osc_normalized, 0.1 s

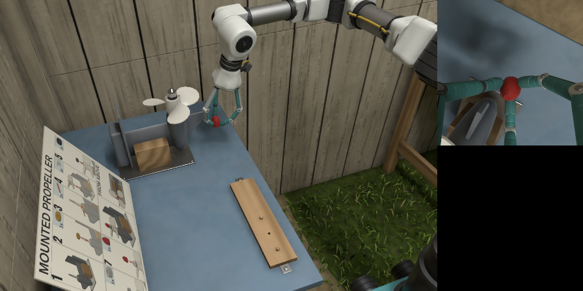R 473 -555 877, 20 -16 -97, 10 99 -14, 22, tips 0 -17 199, 15 9 199, -15 9 199. Base. Camera 729 330 1583, -21 -72 -66, -95 32 -5

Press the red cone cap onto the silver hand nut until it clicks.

[0.041, 0.005, 0.131, 0.014, -0.003, -0.012, 0.92, 0.000, 0.007, 0.000, -0.013, -0.006, -0.006, 0.013, -0.006, -0.006, 0.000, 0.000, 0.000]
